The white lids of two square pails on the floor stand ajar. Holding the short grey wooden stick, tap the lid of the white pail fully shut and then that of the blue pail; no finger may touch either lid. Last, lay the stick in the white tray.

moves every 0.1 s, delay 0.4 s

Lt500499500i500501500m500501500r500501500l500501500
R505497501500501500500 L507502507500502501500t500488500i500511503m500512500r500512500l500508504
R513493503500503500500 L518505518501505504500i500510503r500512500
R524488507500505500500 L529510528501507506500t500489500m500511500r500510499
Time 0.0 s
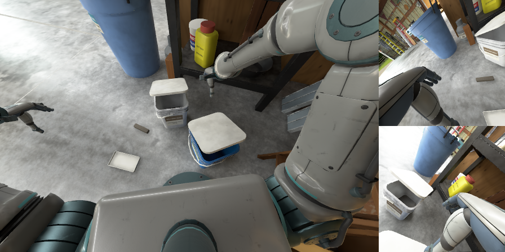C562 R525615372500600500480500598093t515490622i521603619m504605623r487605619l472601598e546508287 L336622325501600500513500401093t515510622i521397619m504395623r487394619l472398598e396528263

R532483509500507500500 L535516534501508507500t500490500i500508502r500509500l500505502
R538480510500508500500 L537522536501509508500t500496500i500504501m500505500r500505500l500506502
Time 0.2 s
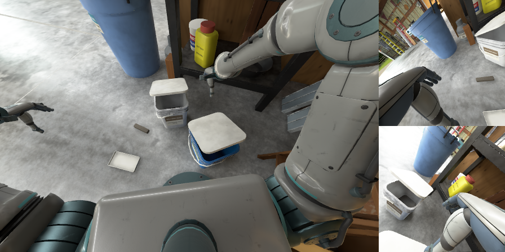C562 R526615372500600500480500598093t515490622i521603619m504605623r487605619l472601598e546508287 L337623326500600500512500401092t515506622i521400620m504399623r487398620l472401600e396528263

R539479511500508500500 L536524535502509508500t500498500i500505501m500505500r500504500
R539479511500508500500 L536524535502510508500t500499500i500503500l501503501e500512513
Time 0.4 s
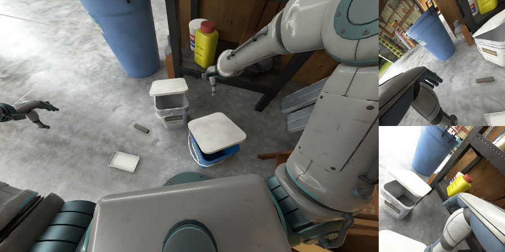C562 R529613372501600500483500598093t515490622i521603619m504605623r487605619l472601598e547508286 L341624330497600501508501400078t515499622i521406622m504406623r487406620l472406602e397527264

R541477511500509500500 L537526535502510508500t500498500l500497499
R541478511500509500500 L536526535502509508500t500501500i500499500l500501501
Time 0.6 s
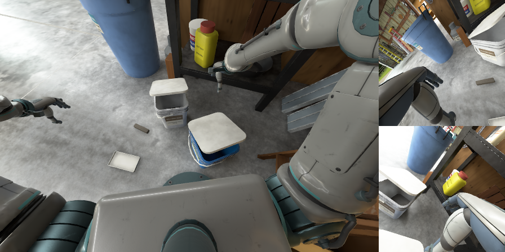C562 R538608375500600500490500599093t515490622i521603619m504605623r487605619l472601598e552506284 L351629340490599502500502400068t515493622i521411623m504410623r488412620l472409603e399528267

R540478511500509500500 L534526534502509508500t500494500i500503501m500503500
R540478511500509500500 L534527535502510508500t500500499i500501500m500501500l500499500
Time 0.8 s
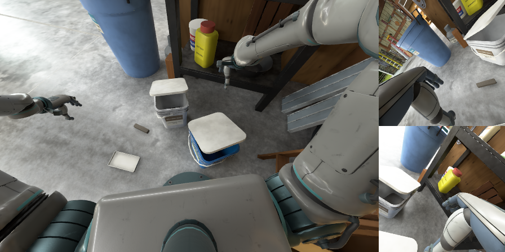C562 R545605377500600500494500600093t515490622i521603619m504605623r487605619l472601598e553506283 L356633346486599503494503400066t515493622i521412623m504413623r488412619l472412604e399529269

R539480510500508499500 L533527534502509508500t500496500i500504500m500501500l500501500
R536481510500508499500 L534528534502509508500t500493500i500505500m500502500
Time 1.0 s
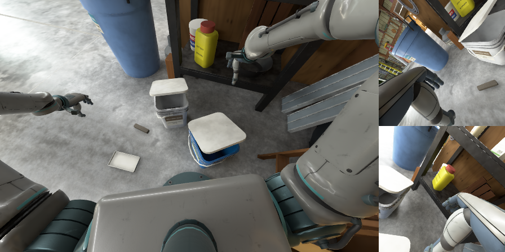C562 R554600379500600500501500600093t515490622i521603619m504605623r487605619l472601598e556506282 L364639353480598506487503401063t515492622i521414623m504413623r488413619l472410604e398533272

R530485508500507500500 L533527533502509508500t500491500i500505500
R523488506500505500500 L532526533502509508500t500503500i500496500m500498500
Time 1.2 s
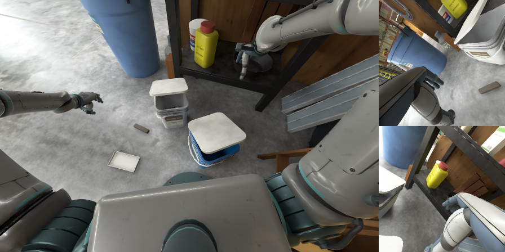C562 R565594382500600500509500600093t515490622i521603619m504605623r487605619l472601598e560506281 L373646363473596509477503403060t515490622i521415623m504415623r488413619l472412605e397541277

R517491504500503500500 L530523530502508507500t500507500
R510494503500502500500 L526520525501507505500
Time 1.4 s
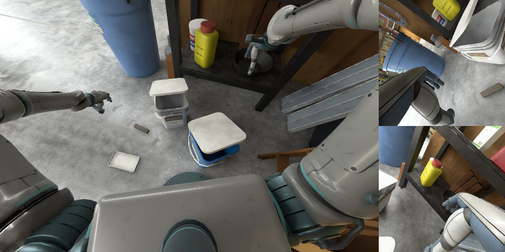C562 R573590384500600500515500599093t515490622i521603619m504605623r487605619l472601598e562506281 L381652370468594512470502404056t515488622i521418623m504415623r488413619l472412605e397548280

L518514518501505504500
L511509512501503502500
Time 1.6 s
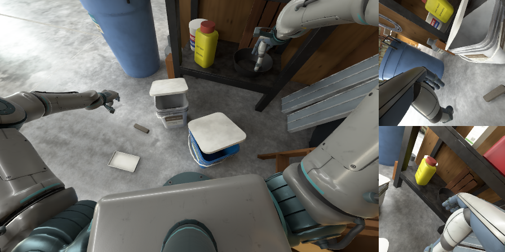C562 R578587385500600500519500598093t515490622i521603619m504605623r487605619l472601598e563506282 L388658377463592515464501407052t515484622i521418623m504416623r488413619l472413605e399556285

L504504505
hold
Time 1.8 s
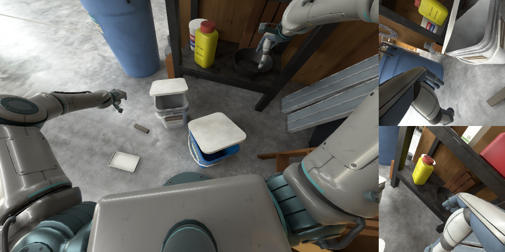C562 R581586386500600500521500598093t515490622i521603619m504605623r487605619l472601598e564507282 L394663383460590518459500409061t515490622i521414623m504414623r488413619l472413605e403561289

hold
hold
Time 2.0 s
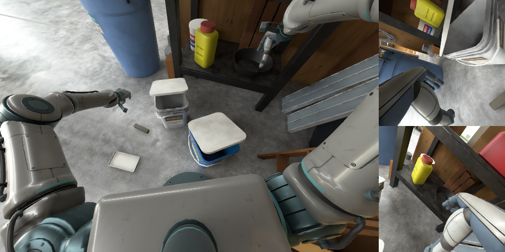C562 R581586386500600500521500598093t515490622i521603619m504605623r487605619l472601598e564507282 L396664385459589519457499410062t515491622i521414623m504414623r488413619l472413605e405563291

R500501500 L500501500
R500504500e500504500 L500504500e497506498
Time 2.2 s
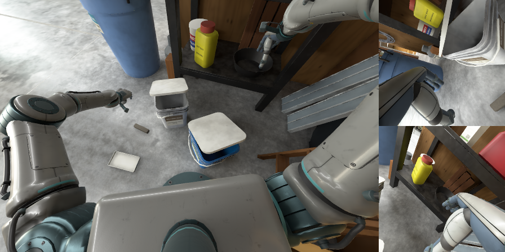C562 R581586386500600500521500598093t515490622i521603619m504605623r487605619l472601598e564507282 L397665386459589519457500410062t515491622i521414623m504414623r488413619l472413605e406564292

R500508500e500509500 L500508500e497510498
R500512500e500513500 L500512500e498513499
R500515500e500516500 L500515500e500515500
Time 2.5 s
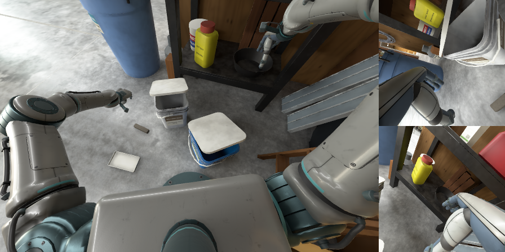C562 R581586386500600500521500598093t515490622i521603619m504605623r487605619l472601598e564507282 L397665386459589519457500410062t515491622i521414623m504414623r488413619l472413605e405564292

R500518500e500519500 L500518500e500518500
R500522500e500521500 L500522500e500522500
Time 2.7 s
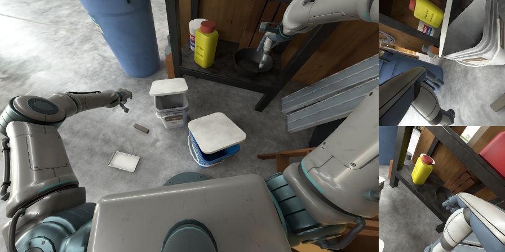C562 R581586386500600500521500598093t515490622i521603619m504605623r487605619l472601598e564507282 L397665386459589520457500410062t515491622i521414623m504414623r488413619l472413605e405565291

R500526500e500522501 L500526500e499525500
R500526500e500522502 L500526500e499526500
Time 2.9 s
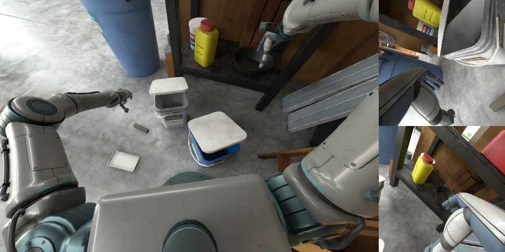C562 R581586386500600500521500598093t515490622i521603619m504605623r487605619l472601598e564508282 L397665386459589520457500410062t515491622i521414623m504414623r488413619l472413605e405566291

R500523500e500521501 L499523500e499523500
R500521500e500521500 L499521500e500521500
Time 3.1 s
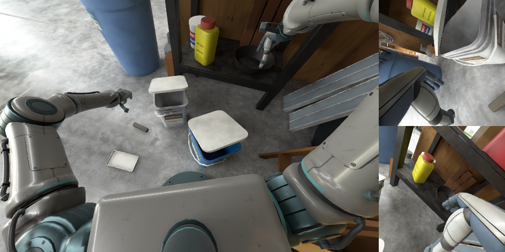C562 R581586386500600500521500598093t515490622i521603619m504605623r487605619l472601598e564508282 L397665386459589520457500410062t515491622i521414623m504414623r488413619l472413605e405566291

R500521500e500521500 L500521500e500521500
R500521500e500520500 L501520500e500520500
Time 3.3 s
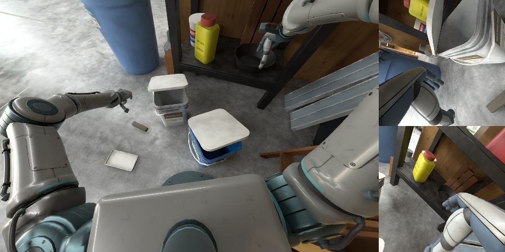C562 R581587386500600500521500598093t515490622i521603619m504605623r487605619l472601598e564507282 L397666386459589520457500410062t515491622i521414623m504414623r488413619l472413605e405565291

R500520500e500520500 L500520500e500520500
R500518500e500519499 L500518500e500518500
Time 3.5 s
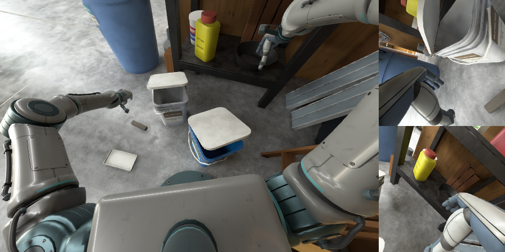C562 R581587386500600500521500598093t515490622i521603619m504605623r487605619l472601598e564507283 L397667386459589520457500410062t515491622i521414623m504414623r488413619l472413605e405566291

R500520500e500520500 L500520500e500520500
R500520500e500520500 L500520500e500520500
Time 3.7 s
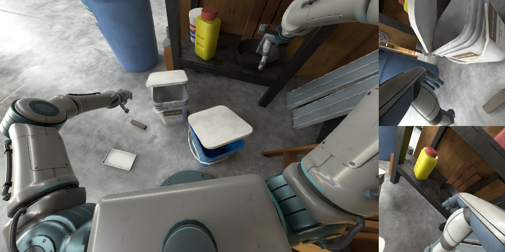C562 R581587386500600500521500598093t515490622i521603619m504605623r487605619l472601598e564507283 L397667386459589520457500410062t515491622i521414623m504414623r488413619l472413605e405566291

R500520500e500520500 L500519500e500519500
R500518500e500520499 L500518500e500519500
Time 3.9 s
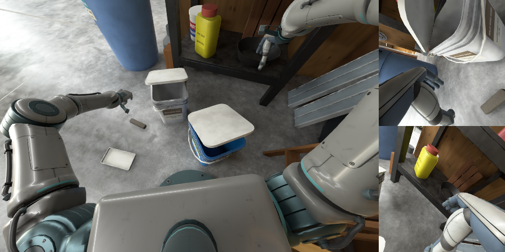C562 R581587386500600500521500598093t515490622i521603619m504605623r487605619l472601598e564508283 L396667386459589520457500410062t515491622i521414623m504414623r488413619l472413605e405567291

R500520500e500521500 L500521500e500521500
R500521500e500521500 L500522500e500521500
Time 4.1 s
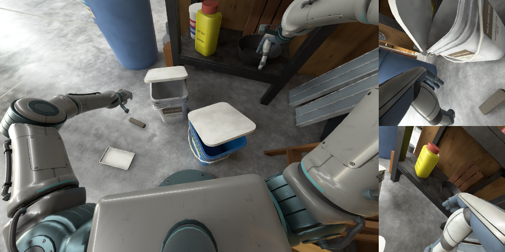C562 R581587386500600500521500598093t515490622i521603619m504605623r487605619l472601598e564507283 L397667386459589520457500410062t515491622i521414623m504414623r488413619l472413605e405566291

R500522500e500521500 L500521500e500521500
R500520500e500521500 L500520500e499520500
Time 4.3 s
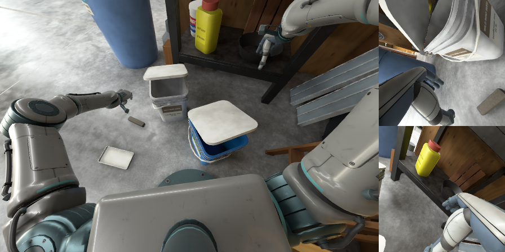C562 R581587386500600500521500598093t515490622i521603619m504605623r487605619l472601598e564507283 L397666386459589520457500410062t515491622i521414623m504414623r488413619l472413605e405566291

R500521500e500521500 L500521500e499521500
R500520500e500521500 L500521500e500521500
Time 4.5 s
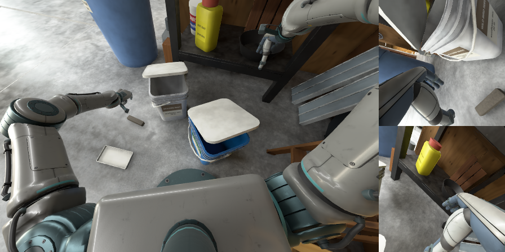C562 R581587386500600500521500598093t515490622i521603619m504605623r487605619l472601598e564508283 L397667386459589520457500410062t515491622i521414623m504414623r488413619l472413605e405567291

R500521500e500521500 L500521500e500521500
R500521500e500521500 L500521500e500521500
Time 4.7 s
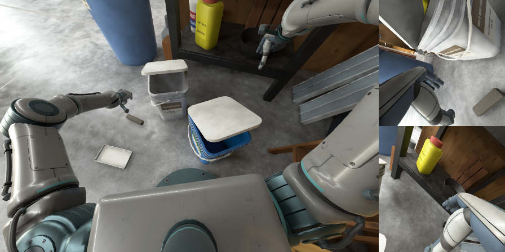C562 R581587386500600500521500598093t515490622i521603619m504605623r487605619l472601598e564507283 L397666386459589520457500410062t515491622i521414623m504414623r488413619l472413605e405566291

R500521500e500521500 L500520500e500521500
R500522500e500521500 L500521500e500522500
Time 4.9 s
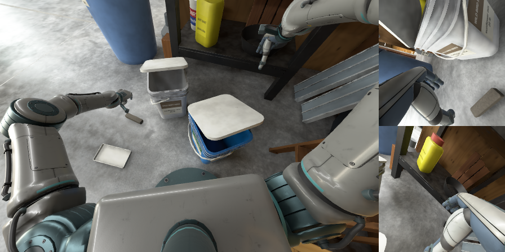C562 R581587386500600500521500598093t515490622i521603619m504605623r487605619l472601598e564507283 L397666386459589520457500410062t515491622i521414623m504414623r488413619l472413605e405566291

R500521500e500521500 L500521500e500521500
R500521500e500521500 L500521500e500521500
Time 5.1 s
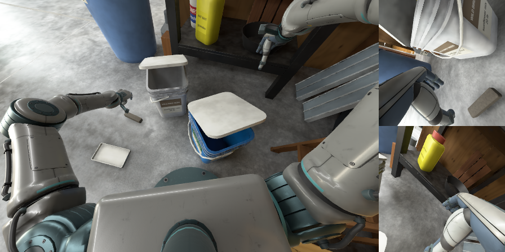C562 R581587386500600500521500598093t515490622i521603619m504605623r487605619l472601598e564507283 L397666386459589520457500410062t515491622i521414623m504414623r488413619l472413605e405566291

R500520500e500520500 L500520500e500520500
R500520500e500520500 L500521500e500521500
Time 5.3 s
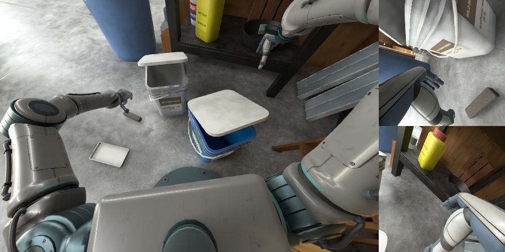C562 R581587386500600500521500598093t515490622i521603619m504605623r487605619l472601598e564508283 L397666386459589520457500410062t515491622i521414623m504414623r488413619l472413605e405567291

R500520500e500520500 L500520500e500520500
R500520500e500520500 L500519500e500519500
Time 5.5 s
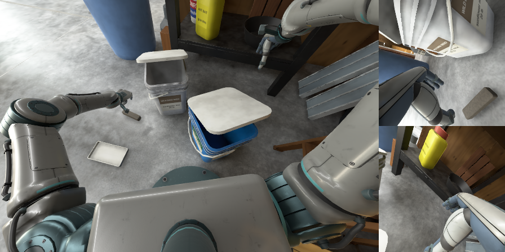C562 R581587386500600500521500598093t515490622i521603619m504605623r487605619l472601598e564507283 L397667386459589520457500410062t515491622i521414623m504414623r488413619l472413605e405566291

R500519500e500520499 L500519500e500519500
R500516500e500519498 L500516500e500516500
